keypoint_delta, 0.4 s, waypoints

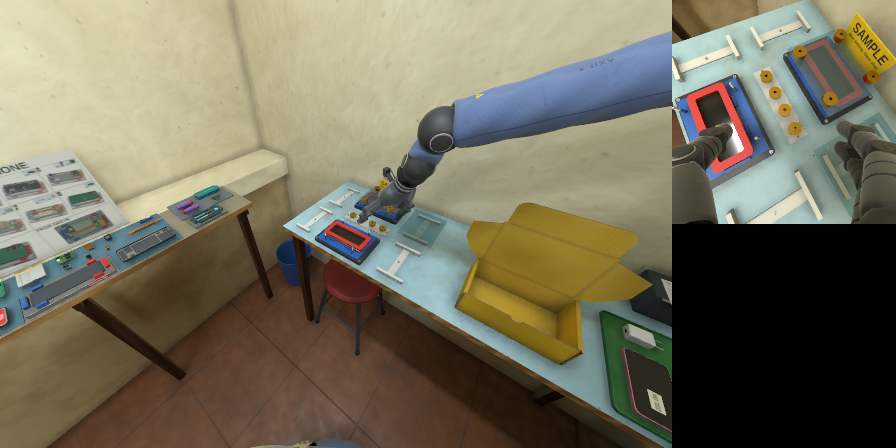R 158 471 615, -14 89 44, 93 -3 36, 137, tips 0 -80 177, 15 79 178, -15 80 178. Base. Camera 580, 0 64 76, 100 0 0

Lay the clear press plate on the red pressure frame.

R553501518566507592587488409t500499499i500501500m500499500 B500500500
